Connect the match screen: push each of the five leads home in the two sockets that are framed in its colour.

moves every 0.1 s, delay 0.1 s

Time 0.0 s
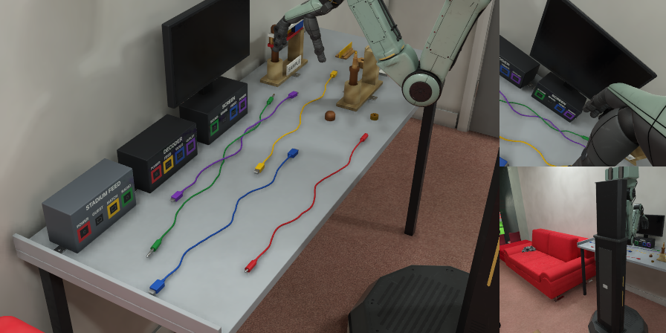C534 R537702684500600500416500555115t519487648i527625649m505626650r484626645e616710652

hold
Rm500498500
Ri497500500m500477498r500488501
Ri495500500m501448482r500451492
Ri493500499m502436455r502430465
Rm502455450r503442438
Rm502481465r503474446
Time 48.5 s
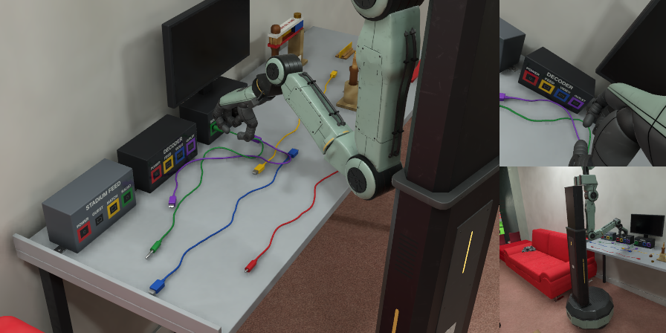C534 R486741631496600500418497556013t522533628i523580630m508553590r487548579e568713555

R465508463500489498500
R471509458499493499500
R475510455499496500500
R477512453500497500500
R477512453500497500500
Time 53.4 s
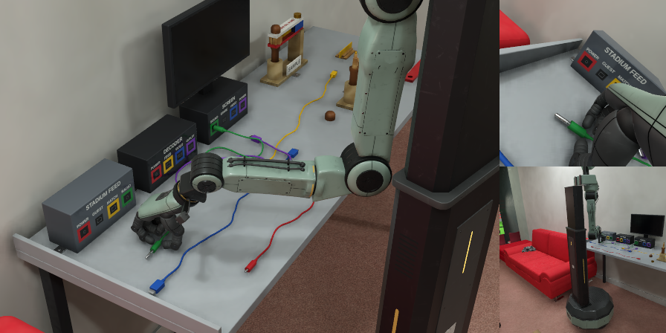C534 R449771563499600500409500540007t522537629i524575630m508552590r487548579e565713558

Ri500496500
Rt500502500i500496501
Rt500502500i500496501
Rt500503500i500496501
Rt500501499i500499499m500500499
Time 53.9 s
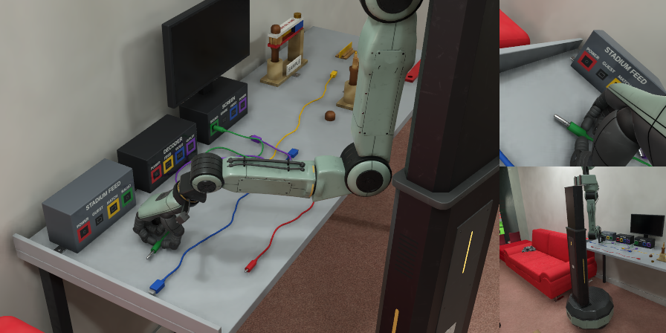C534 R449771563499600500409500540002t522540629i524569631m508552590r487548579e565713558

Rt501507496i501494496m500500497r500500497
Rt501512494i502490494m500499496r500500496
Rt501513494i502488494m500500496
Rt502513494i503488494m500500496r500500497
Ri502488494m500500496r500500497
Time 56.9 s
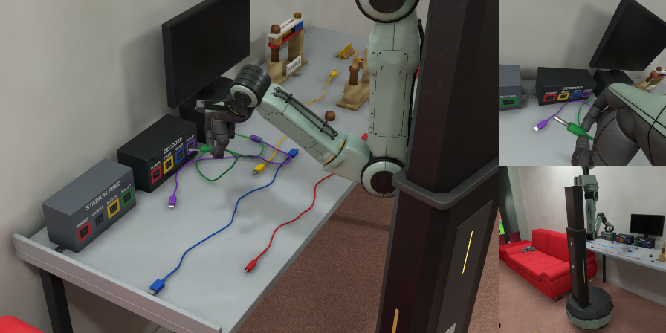C534 R481727595481598491483505598000t522542628i525568629m508554576r487552568e574713556

R482510489498518502500
R476516485498518503500
R475521484497517504500
R475526484497517504500
R476529484497517504500
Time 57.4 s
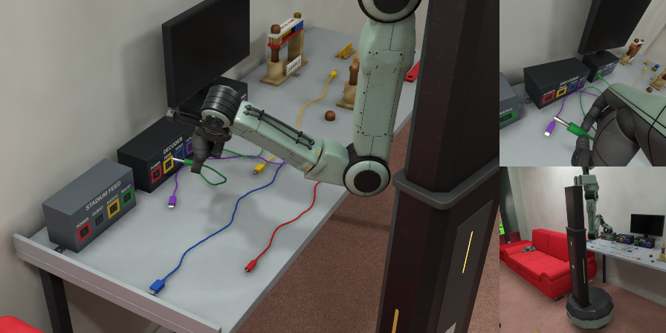C534 R467738587472596496520510598000t522542628i525568629m508554576r487552568e562713558

R476532484496517504500
R477535484496517502500
R478536487496516500500
R479535490496514500500
R481530495497511500500
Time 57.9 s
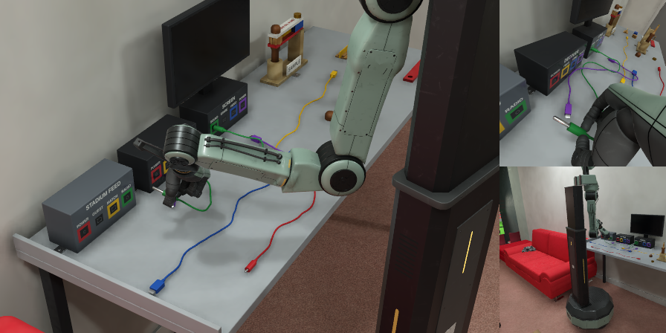C534 R455756580469595499546516587000t522542628i525568629m508554576r487552568e547712557

R482525501498507499500
R485518504499504499500
R489511505499501500500
R494505504
R498501502
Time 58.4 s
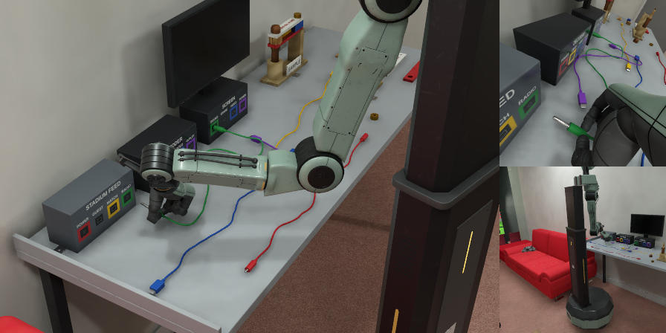C534 R448765582470595499552517584000t522542628i525568629m508554576r487552568e539710557

hold
hold
R493497503496502494500
R487493507492503488500
R484490510491503486500
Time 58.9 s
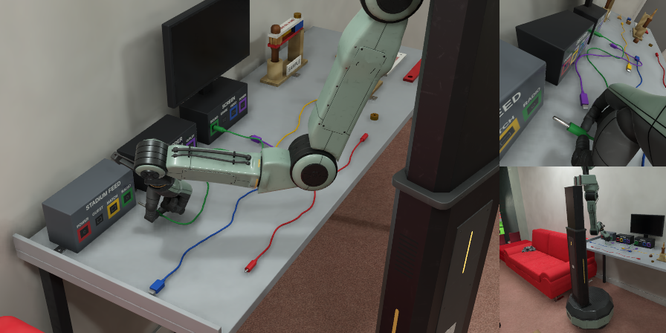C534 R445764583478597494555518581000t522542628i525568629m508554576r487552568e530707558

R484491509491503486500
R488494507494502491500
R493497505
R496499503
R496499502t503513495
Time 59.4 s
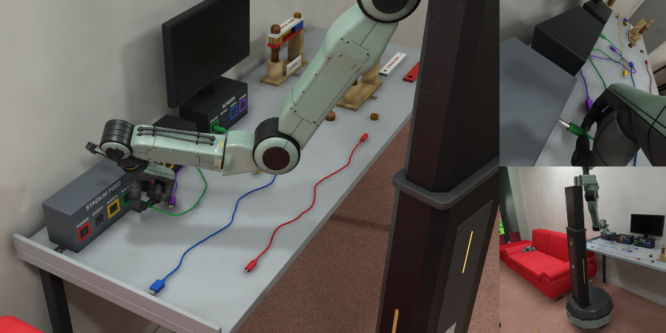C534 R440761586490598485560517578000t522542628i525568629m508554576r487552568e516701562

R496500502
R496500503
R497500502
hold
hold
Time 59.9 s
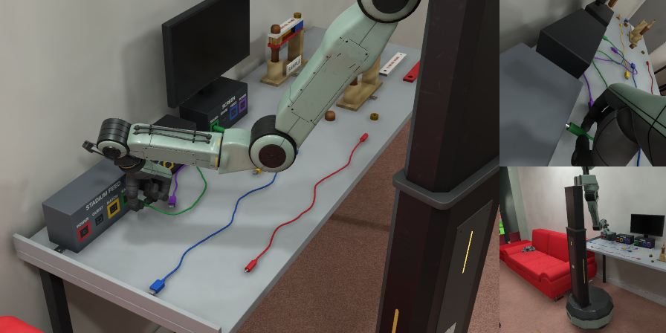C534 R439761587490598486560517578000t522542628i525568630m508554576r487552568e515700562

R498500501t504516492i503485491
R496500503t505524486i505478485
R495500504t505525485i505477484
R495500503t505526485i505476484
R494499503
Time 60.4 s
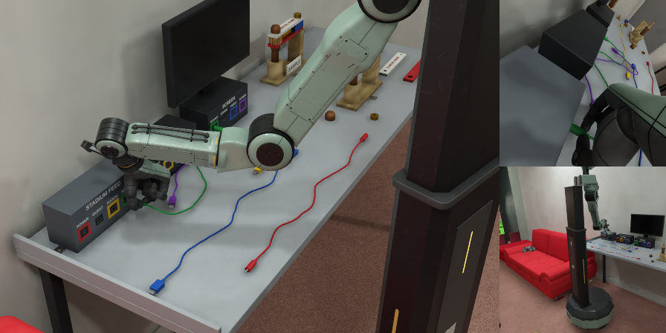C534 R437762588491598486560517578000t521543628i525568630m508554576r487552568e513699562

R494499504500501501500
R493499504
R494500503500501500500
R494500503
R494499503500501500500
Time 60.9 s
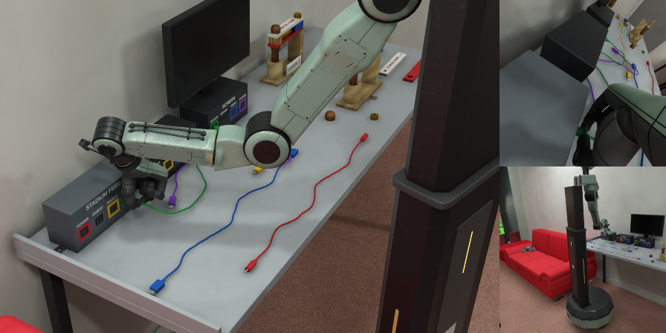C534 R436761589490598486561517577000t521543628i525568630m508554576r487552568e511698563

R493499504
R491500505500501500500
R491499505
R490499506500501501500t506525484
R488499506
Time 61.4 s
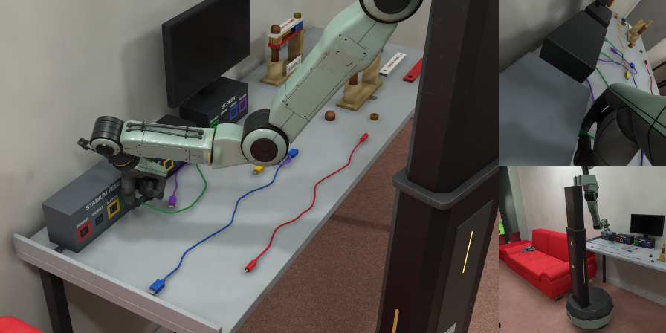C534 R435761589490599486563517576000t519544628i524568630m508554576r487552568e510697563

R488499506
R488499507500501500500
R488499507
R487499507
R486499508499500501500
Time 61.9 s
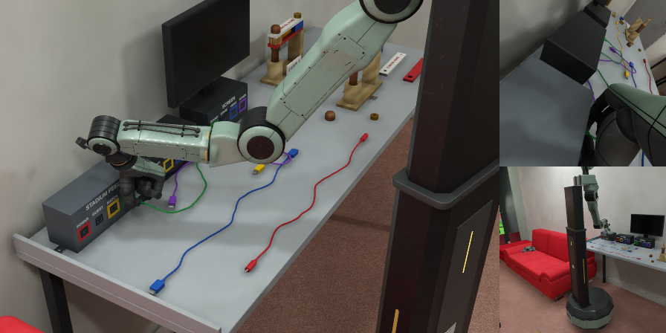C534 R434761590490599487565517574000t514545627i524568631m508554576r487552568e508695564

hold
hold
hold
R491498504t507512494i503486492
R494498502t501500500i500499500
R496499501500499500500t500499500i499500500
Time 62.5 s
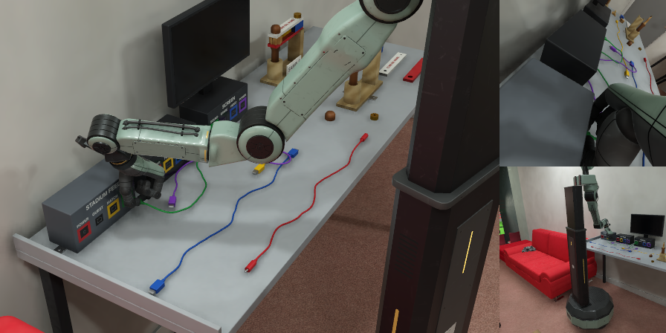C534 R434761590489598486565518574000t514545627i525569631m508554576r487552568e508696564

R499499498501499500500i499500500
R504500495507497502500t500499500i500500499
R506499494513496504500t500499500i500500499
R507499494515495506500t501495500i500504499m500500501r500500501
R506499495516495506500t505491501i499508499m500499506r500498505
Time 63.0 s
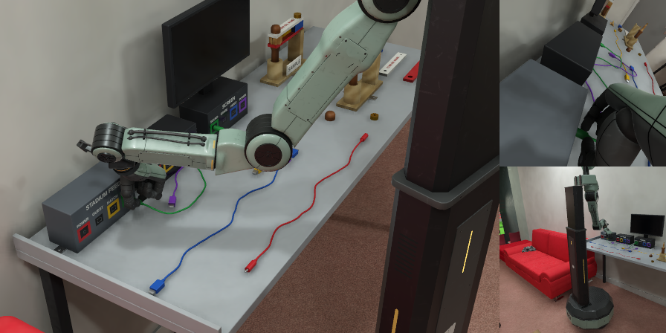C534 R435760589482598504559507580003t514541627i524573631m508554577r487552568e515700559

R506500495517495506500t506494501i499508499m500498509r500497508
R505501495517495506500t506497501i500504500m500498509r500497508
R508503495515496506500i500500501m500500507r500499506
R511504495511497505500t502500501r500500504
R508503497506498503500i500499500m500500503
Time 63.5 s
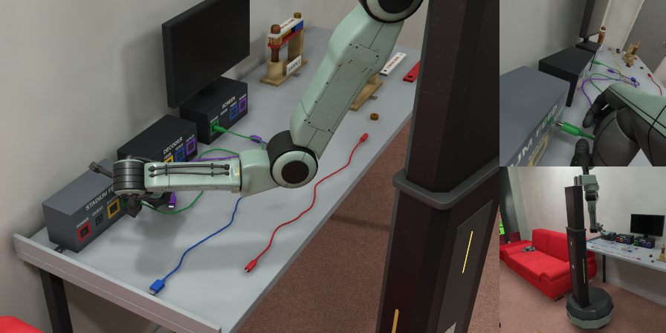C534 R438761587472592527553491584010t521536628i523578631m508553588r487549578e527705554

hold
Rt501500500
hold
Rt501501500i500498500
R498503502501500499500t500504500i500495500
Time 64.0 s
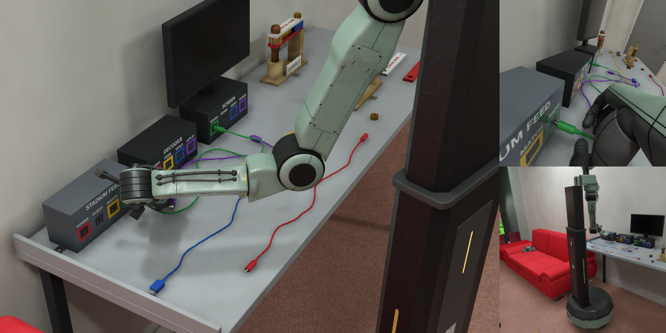C534 R439761587471591528553490585009t522536629i524577631m508552590r487549579e528706553

R497505504
R497503503i501495500
R499501502t500502500i501495500
Ri500495500
Rt500502500i500495500
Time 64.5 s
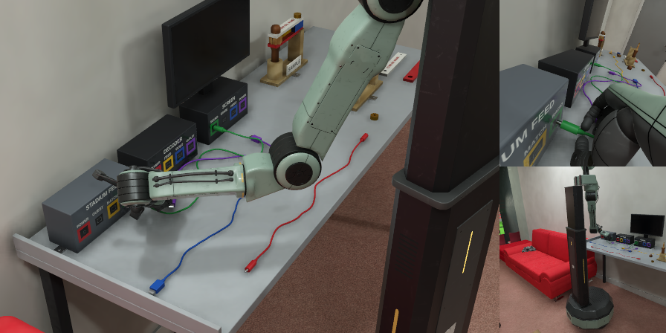C534 R438763589472591529552489584000t522541629i524568631m508552590r487549579e526705553

Rt500504500i500495500
Rt500504500i501495500
R499499499t500504500
R498497498t501504498i501495498m500500499
R497497499t502513493i503487492m500500497r500500497
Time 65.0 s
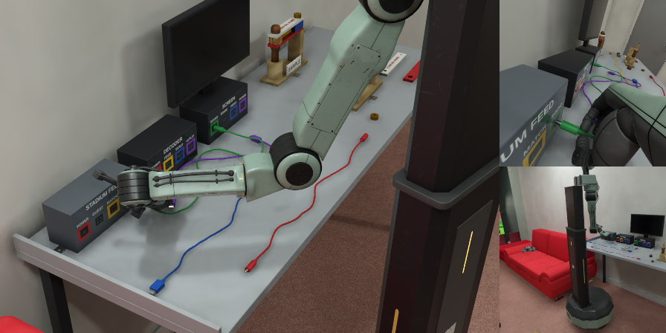C534 R438762588472591529552489584000t522544629i525565632m508552589r487549579e526705553

R496498501t503520488i504480486m500499496
R495499502t504521487i505479485m500500496r500500496
R493498502i505480486m500500496r500500497
R492498503m500500496r500500497
R491498503t504520489m500500496r500500497
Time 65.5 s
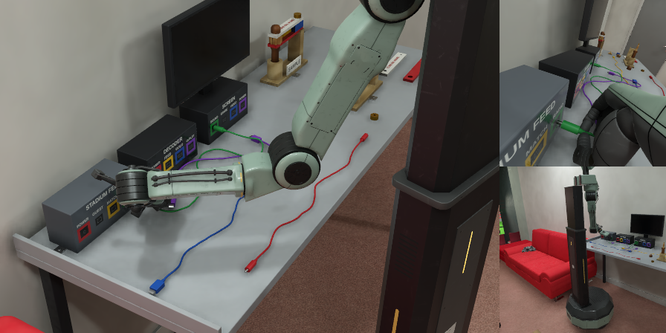C534 R437762589472592529553489584000t521546627i525564630m509552583r487549574e525705553

R490498504m500500496r500501497
R488498505
R487497505m500500497r500501497
R487497505
R485497506m500501498r500501497
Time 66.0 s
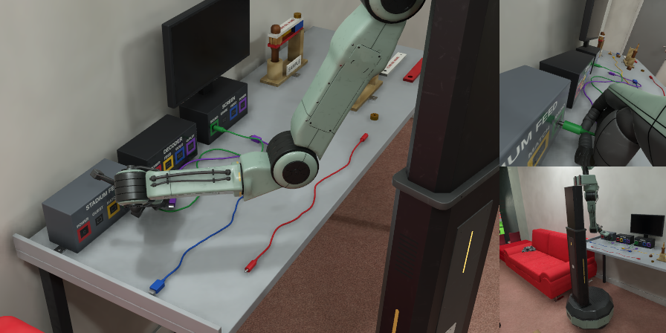C534 R437762589473591530553488584000t519547626i525564630m509552578r487550569e524704553

R484497506
R482497506t506518491m500502498r500501499
R481496507
hold
hold
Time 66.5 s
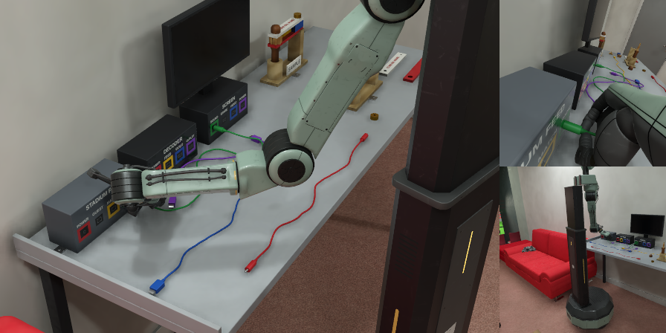C534 R435763591473591530553489584000t519547626i525564631m509554576r487551568e522703554

hold
R488496504t506521488i505477483
R487497504t507523486i506475481
R487497505
R487497505
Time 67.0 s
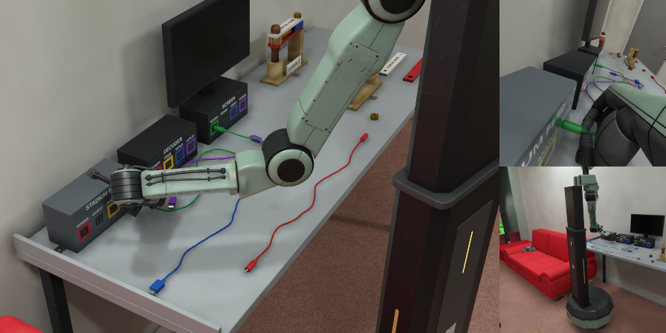C534 R435763591472591530553488584000t519548625i525564630m509554575r487551568e521703554

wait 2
R487496505
hold
Rt507522488
R488495504t506514494i504484489m500499503r500499502
R490495503t504499501i500501497m500498509r500497507
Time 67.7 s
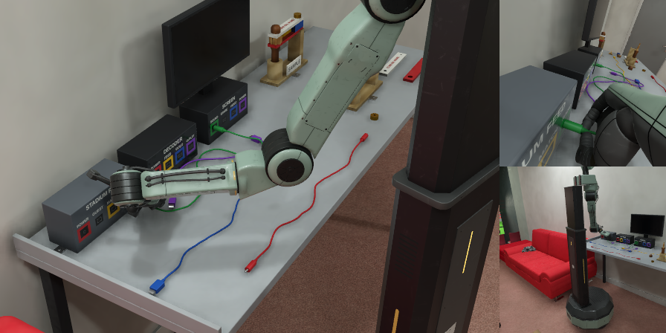C534 R434763591472591530553488584000t519548625i525564630m509554576r487551568e521703554

R492495501t503488503i498513500m499499508r500499508
R494496500t503486503i498514500r500500508
R498497498t502486503i499512501m500500503r500499506
R504499497t500495501i499505500m500500503
R506495496i500500501m500500505
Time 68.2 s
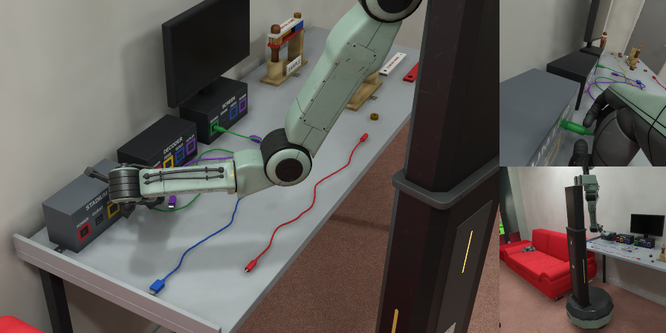C534 R433762590472591529553489584015t523532629i523580630m508552586r487548579e522703554

R506492497499500502500t500502500i500498500
R508487496499500504500
R511482495498500505500t500501500
R517479498498500505500
R523479503498500504500
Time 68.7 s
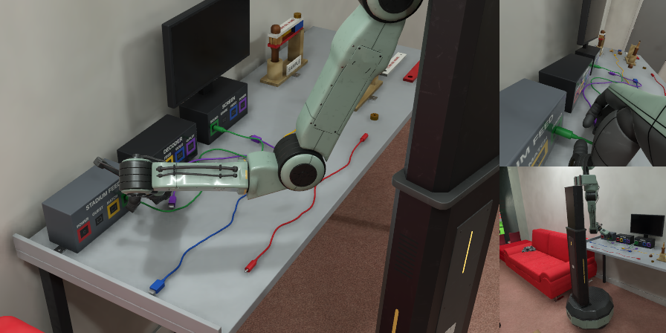C534 R440752588465590527553496585012t522535629i523579631m508552589r487548580e531707554

R529486512497500502500
R533497520497500500500
R534510524498500498500
R532518523498500497500
R525519518
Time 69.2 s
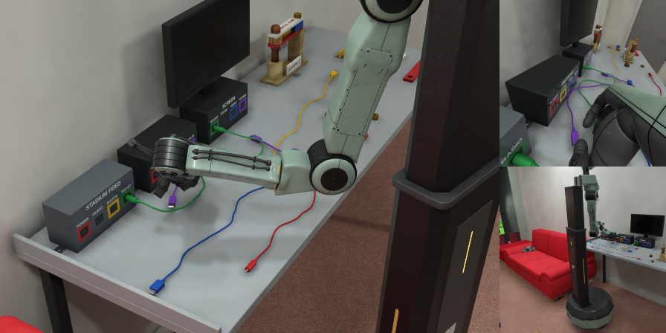C534 R456754597466591522552500585012t522535629i523579631m508552589r487548580e549712558

R517515512499500498500
R509509506
hold
hold
hold
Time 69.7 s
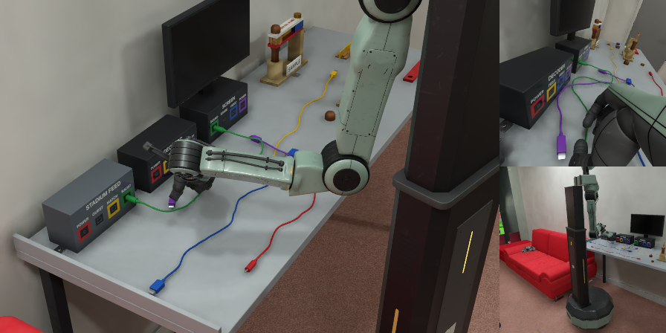C534 R461758601467592521552500585012t522535629i523579631m508552589r487548580e553713558

R494503504t500502500i500496500
R487507508500501500500t500504500i501495500
R480511511
R477513512t500503500
R481512511i500499500
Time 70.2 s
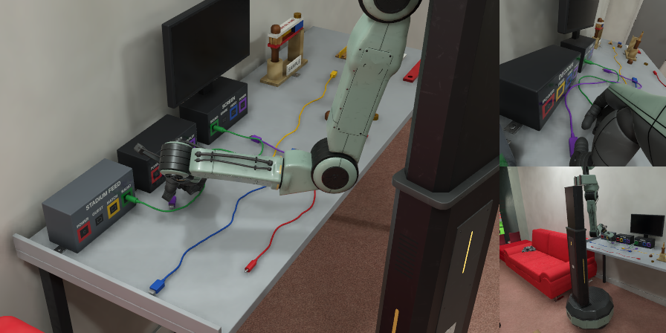C534 R453763605468592521553499585005t522538629i524574631m508552589r487548580e545711559

R486511508500500501500t501503498i501494498m500500499r500501499
R491510505t500498500i500499500m500500501r500501500
R495508503t500499500i500499500
R498508502t499499501i499503501m500500501r500500501
R500507500
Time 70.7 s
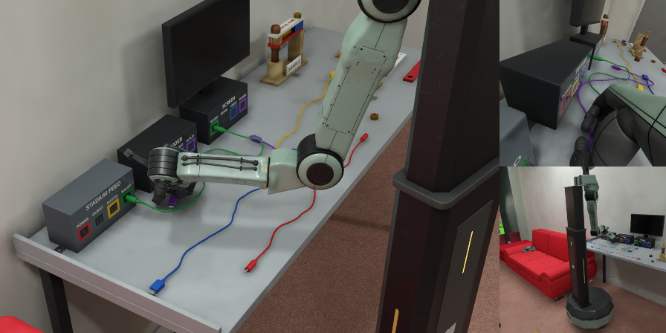C534 R449769608467592521553500585004t522539628i524572630m508552590r487549580e540710560

R502504498
R505502497
R510501494
R515501491
R519500489
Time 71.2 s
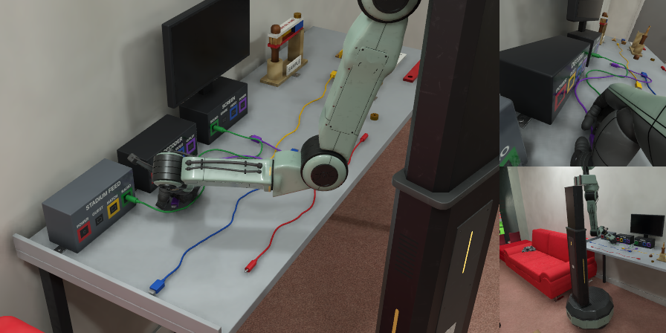C534 R454770605467592521553500585005t522539629i524573631m508552590r487549580e544711559

R521500488
R517500490
R512500493
R507501496
hold
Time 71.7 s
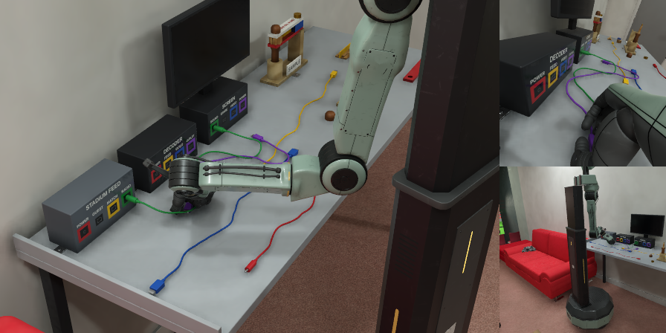C534 R461770600467592521553500585005t522539629i524573631m508552590r487549580e553712558

R500500500
hold
hold
hold
hold
